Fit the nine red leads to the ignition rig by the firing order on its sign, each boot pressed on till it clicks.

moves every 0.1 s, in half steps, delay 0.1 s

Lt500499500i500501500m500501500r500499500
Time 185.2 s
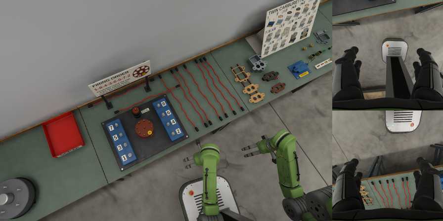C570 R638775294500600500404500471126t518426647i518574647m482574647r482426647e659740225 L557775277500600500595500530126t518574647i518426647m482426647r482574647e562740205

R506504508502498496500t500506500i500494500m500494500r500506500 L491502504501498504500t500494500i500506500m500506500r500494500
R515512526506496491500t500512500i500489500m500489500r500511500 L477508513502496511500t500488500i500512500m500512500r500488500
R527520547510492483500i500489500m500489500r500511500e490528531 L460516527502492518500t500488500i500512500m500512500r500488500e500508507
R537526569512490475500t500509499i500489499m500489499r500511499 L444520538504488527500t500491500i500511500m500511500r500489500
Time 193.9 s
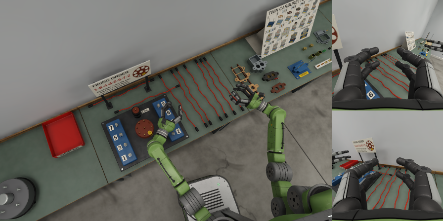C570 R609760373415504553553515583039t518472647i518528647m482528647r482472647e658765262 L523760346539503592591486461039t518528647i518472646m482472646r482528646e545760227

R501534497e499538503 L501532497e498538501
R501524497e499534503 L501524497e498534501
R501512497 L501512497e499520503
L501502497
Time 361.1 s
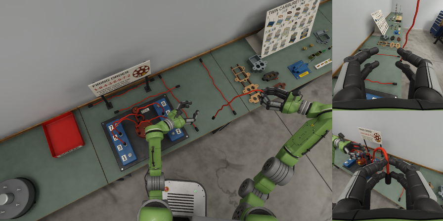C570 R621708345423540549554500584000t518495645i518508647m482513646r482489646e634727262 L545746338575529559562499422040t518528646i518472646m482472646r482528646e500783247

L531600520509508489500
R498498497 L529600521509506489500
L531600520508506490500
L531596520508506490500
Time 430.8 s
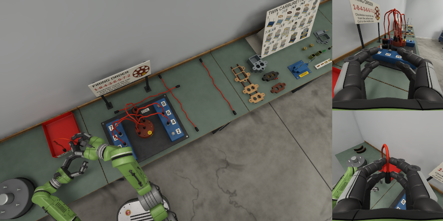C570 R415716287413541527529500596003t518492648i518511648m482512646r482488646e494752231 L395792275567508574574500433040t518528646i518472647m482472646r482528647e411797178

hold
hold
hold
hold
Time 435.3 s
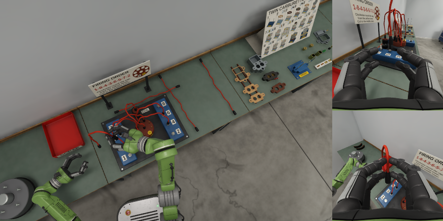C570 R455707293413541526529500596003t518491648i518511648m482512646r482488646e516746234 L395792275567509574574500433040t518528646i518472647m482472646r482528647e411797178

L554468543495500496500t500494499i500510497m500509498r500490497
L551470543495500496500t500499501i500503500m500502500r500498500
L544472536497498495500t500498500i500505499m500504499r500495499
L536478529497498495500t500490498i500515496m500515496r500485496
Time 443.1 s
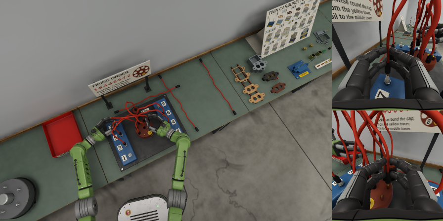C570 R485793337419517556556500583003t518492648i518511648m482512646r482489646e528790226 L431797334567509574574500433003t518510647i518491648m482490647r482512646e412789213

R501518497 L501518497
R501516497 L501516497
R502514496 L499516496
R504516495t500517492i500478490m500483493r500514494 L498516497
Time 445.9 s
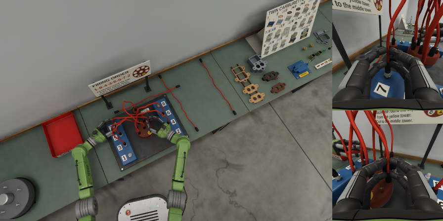C570 R486800336419518556557500582002t518492648i518511648m482512646r482491644e528793224 L431804333567509574574500433002t518509647i518491648m482491646r482511646e412791213

hold
hold
L498492497
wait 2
R501496497t500536474i500451460m500455466r500541469 Lt501465475i500548459m500545463r500455465
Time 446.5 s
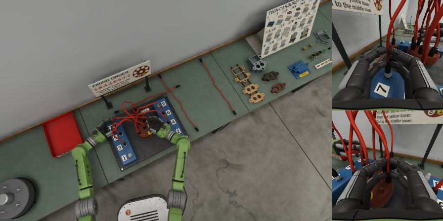C570 R486800336419518556557500582002t518492648i518511648m482512646r482491644e528793224 L431804333567510574574500433002t518509647i518491648m482491646r482511646e412791213

R501498497t500520487i500469480m500472484r500524486 L499494496t500481488i500530481m500527483r500472484
Rt500497497i500497496m500497498r500500499 Lt500502497i500501495m500500497r500497497
R499500496t500489499i500508499m500507500r500490502 L498496497t500509499i500490499m500490500r500508500
R503500493t500489500i500511500m500508500r500490502 L495496493t500510500i500488499m500489500r500509500
R508500490t500490501i500512501m500508500r500490502 L492500488t501510501i500487501m500489501r500509501
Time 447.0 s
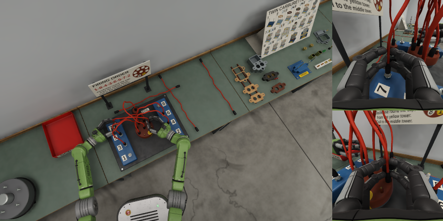C570 R487799336419517556557500582010t518486646i518512646m482515646r482486645e528793224 L430803333567509574574501433010t518514645i518488645m482487645r482515646e412791213

R517500486t500497500i500505500m500504500r500496501 L489506483t501503501i500495501m500495501r500504501
R526496482m500501500 L483500478m500499500r500500501
R539486471i500498500m500499500r500501500 L474492469i500502500m500501500
R546476464t500501500 L467482459r500498500
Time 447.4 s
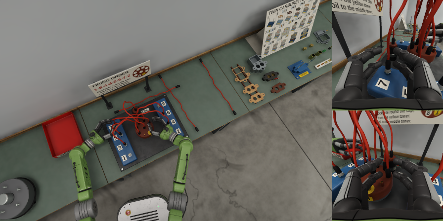C570 R491799333419518556557500582024t518480646i518520646m482520646r482480647e529793222 L427803329566509574574500433024t519520647i518480647m482480646r482520647e411792210

R546468454500496500500 L462472448i500501500
R542462445500494500500r500501500 L459466440
R530458434500488500500 L459464433500502500500
R518456423500482500500 L461462425498504501500
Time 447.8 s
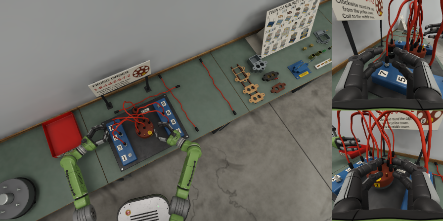C570 R501792322417518554554500584022t518481646i518519646m482519646r482481647e531793216 L418797318566509574575500433023t519519647i518481647m482480646r482519647e410794202

R504456413500476500500 L467462416497504502500
R493456408500474500500 L471462411497506502500
R492460414500474500500 L472462405497508502500
R491466426500476500500 L472462405497508502500
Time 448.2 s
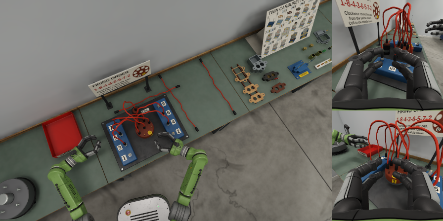C570 R501782303410518540540500591022t518481646i518519646m482519646r482481647e532792209 L411788299568512572573500431023t519519647i518481647m482480646r482519647e410795192

R493476447500482500500 L473462407498506504500
R495486467500488500500 L474464409498506504500
R498492482 L478468418497506502500
L482472430497506502500
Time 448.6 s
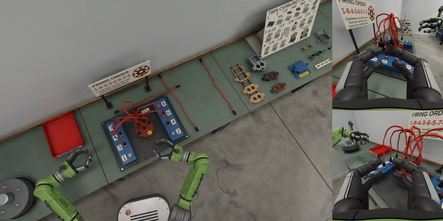C570 R500778293406518530530500595022t518481646i518519646m482519646r482481647e531790206 L405781279570516570571501429023t519519647i518481647m482480646r482519647e411794182

L486480451498506501500
R499498498 L491488470
L496494483
L499496491498502501500
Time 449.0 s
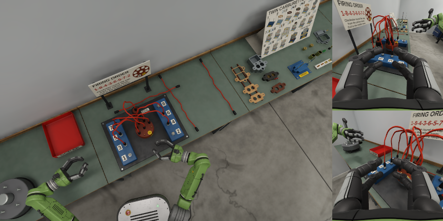C570 R500777292406518529530500595022t518481646i518519646m482519646r482481647e531790206 L402777270571517568569500428023t519519647i518481647m482480646r482519647e411792178

hold
hold
hold
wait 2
L502502499
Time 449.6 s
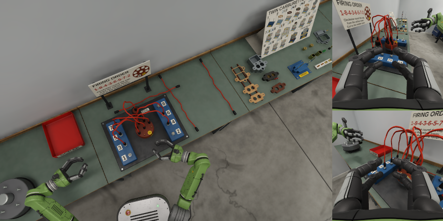C570 R500777292406518529530500595022t518481646i518519646m482519646r482481647e531790206 L402777269572518567568500427023t519519647i518481647m482480646r482519647e411792179

hold
L500502500
hold
hold
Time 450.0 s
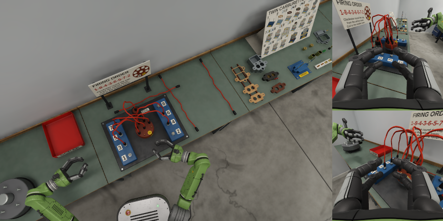C570 R500777292406518529530500595022t518481646i518519646m482519646r482481647e531790206 L402777270572518567568500427023t519519647i518481647m482480646r482519647e411792179

L501498497
B500497501
B500492502
B500485503
B500478505
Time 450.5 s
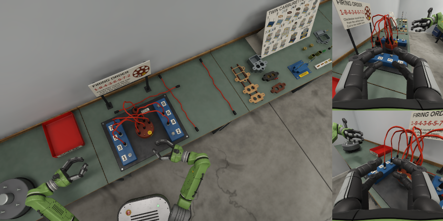C570 R500777293406518529530500596022t518481646i518519646m482519646r482481647e533790206 L403778269572518567569500427023t519519647i518481647m482480646r482519647e412792179

B499472506
B499467508
B499461509
B500456510
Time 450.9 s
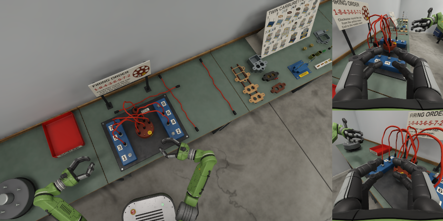C570 R510777296406518527528500596022t518481646i518519646m482519646r482481647e543790210 L413777271570518569570500428023t519519647i518481647m482480646r482519647e423792180

B500451511
B499447513
B499443514
B500440514
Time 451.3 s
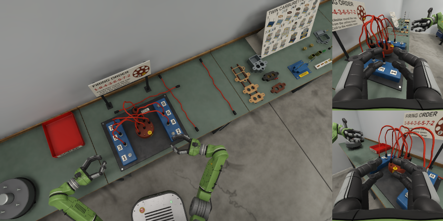C570 R525777301405518524524500597022t518481646i518519646m482519646r482481647e562790217 L429778273568518571572500431023t519519647i518481647m482480646r482519647e443792183

B500438514
B499435515
B499433516
B500432516
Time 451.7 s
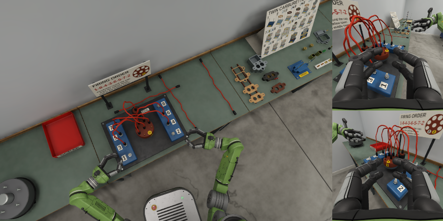C570 R546777309404518520520500598022t518481646i518519646m482519646r482481647e586790226 L451777277565518574575500434023t519519647i518481647m482480646r482519647e469792187

B500432515
B499432516
B499433516
L501498497 B499435515
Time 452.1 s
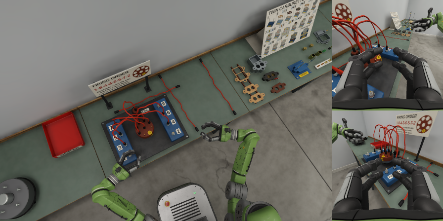C570 R568777319403518515515500599022t518481646i518519646m482519646r482481647e612790239 L475777282561518577579500438023t519519647i518481647m482480646r482519647e497792193

B499436515
B500439514
B500442513
B499445513
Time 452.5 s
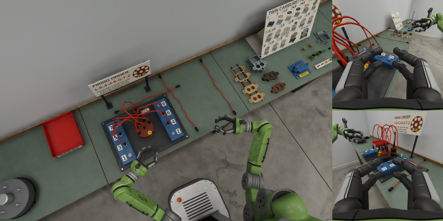C570 R588777329402518510511500599022t518481646i518519646m482519646r482481647e636790251 L497777288557518580581500442023t519519647i518481647m482480646r482519647e523792201

B499450512
B500455511
R497498495500500500500 B500460509
B499465508
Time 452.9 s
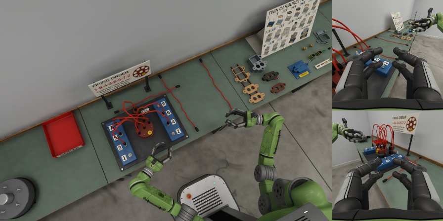C570 R604777338402518507507500600022t518481646i518519646m482519646r482481647e654790262 L514777294554518582583500445023t519519647i518481647m482480646r482519647e543792207

B499470507
B500476506
B500483504
B500490502
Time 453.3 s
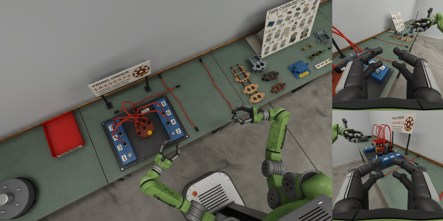C570 R613778344402518505505500600022t518481646i518519646m482519646r482481647e665790268 L524777297552518583585500447023t519519647i518481647m482480646r482519647e555792211

B500495501
hold
hold
hold
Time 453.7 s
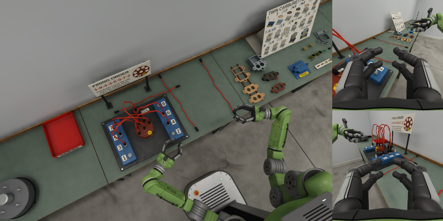C570 R614777345402518504504500600022t518481646i518519646m482519646r482481647e667790270 L526777298552518583585500447023t519519647i518481647m482480646r482519647e558792212

hold
hold
R507508507493508490500t500495500i500506500m500505500r500495500
R510518515487516477500t500491500i500509500m500509500r500491500
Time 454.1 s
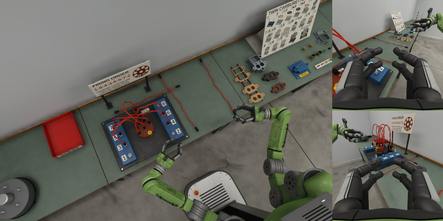C570 R614777345402518504504500600022t518481646i518519646m482519646r482481647e667790270 L526777298552518583585500447023t519519647i518481647m482480646r482519647e558792212

R511520517484518472500
R511522517484518472500
R512522518484518472500
R512520518484518472500
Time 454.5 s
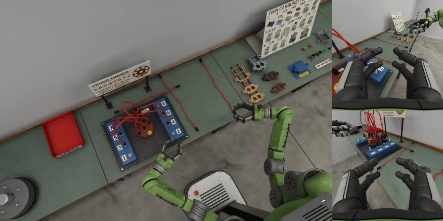C570 R617783349408537513518510598039t518472646i518527647m482527646r482473647e667788270 L526777298552518583585500447023t519519647i518481647m482480646r482519647e558792212

R512520518485518474500
R512522518485518474500
R511520517486518473500
R511518517485520471500
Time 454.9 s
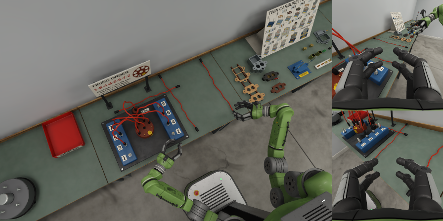C570 R620788354419556519533517593040t518472646i518528647m482528646r482472647e666785272 L526777298552518583585500447023t519519647i518481647m482480646r482519647e558792212

R511520519484520472500
R511522519485518474500
R511522519485518474500
R511520519484518472500
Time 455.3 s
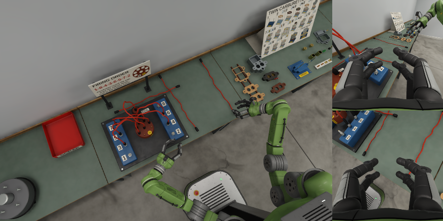C570 R623794358436574521550519585040t518472646i518528647m482528646r482472647e664781276 L526777298552518583585500447023t519519647i518481647m482480646r482519647e558792212

R511520519484518472500
R510522518486518473500
R510522518486518473500
R511522519485518474500
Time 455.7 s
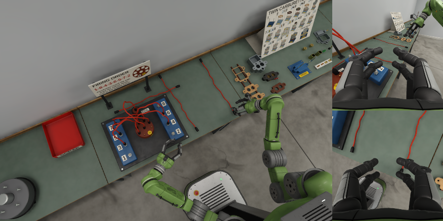C570 R625799363455588518564517575040t518472646i518528647m482528646r482472647e661777282 L526777298552518583585500447023t519519647i518481647m482480646r482519647e558792212

R511522519485518474500
R511522519485518474500
R511522519484518472500
R511522519486518473500
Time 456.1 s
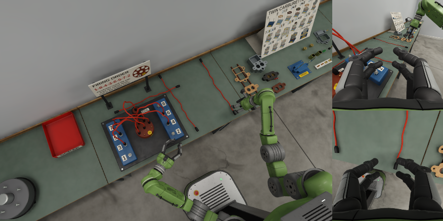C570 R628805368476596511577512563040t518472646i518528647m482528646r482472647e657772289 L526777298552518583585500447023t519519647i518481647m482480646r482519647e558792212

R508530516489516476500
R507538514489514481500
R505542511493510486500
R505542507495506489500
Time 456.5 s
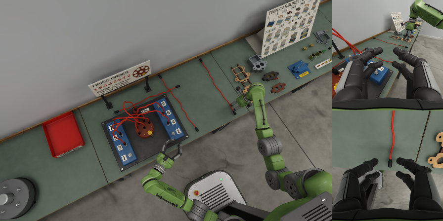C570 R630812371495600502585503552040t518472646i518528647m482528646r482472647e652768297 L526777298552518583585500447023t519519647i518481647m482480646r482519647e558792212

R504534502
R502524499
R501514497
hold
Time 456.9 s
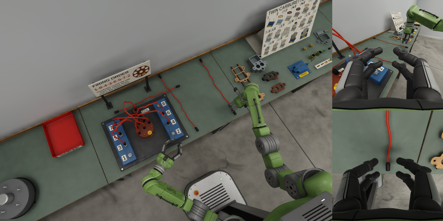C570 R631820373500600500587501550040t518472646i518528647m482528646r482472647e651770299 L526777298552518583585500447023t519519647i518481647m482480646r482519647e558792212

R502500499500502500500
hold
hold
hold
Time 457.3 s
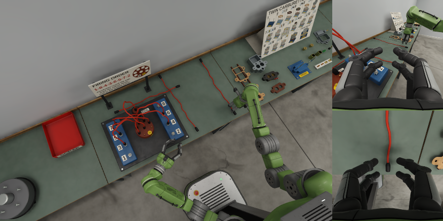C570 R631821373500600500587500549040t518472646i518528647m482528646r482472647e651771299 L526777298552518583585500447023t519519647i518481647m482480646r482519647e558792212

R500524500502502499500t500505500i500495500m500496500r500506500
R501550502502504499500
R501554502500504500500i500495500m500496500
R501542502501504502500t500505500i500495500m500496500r500506500
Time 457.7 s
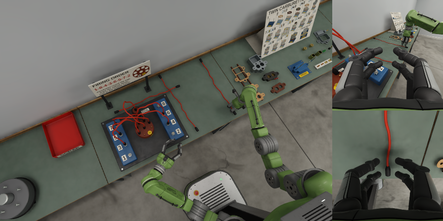C570 R631828373500600500588500547032t518476646i518524647m482525646r482477647e651774299 L526777298552518583585500447023t519519647i518481647m482480646r482519647e558792212

R500530500t500505500i500495500m500496500r500506500
R501520497i500495500m500496500
R501510497t500505500i500495500m500496500r500506500
R502504499t500504500i500495500m500496500r500506500
